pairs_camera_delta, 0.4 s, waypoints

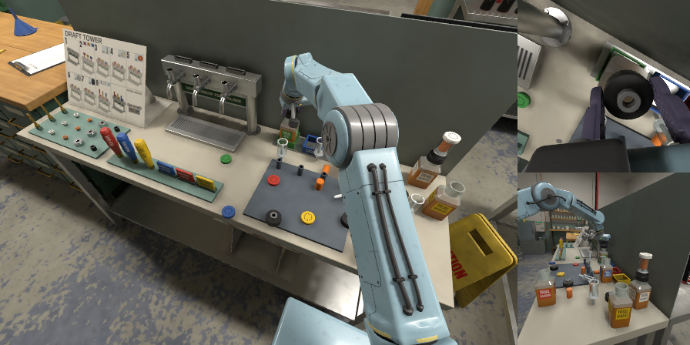R 90 -204 837, -10 33 94, 96 -22 18, 45. Base. Camera 1472, 0 -64 -77

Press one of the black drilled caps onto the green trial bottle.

position x=+0 y=+15 z=+17 grip=-13 | base forward=+0 left=+0 turn_left=+0.0
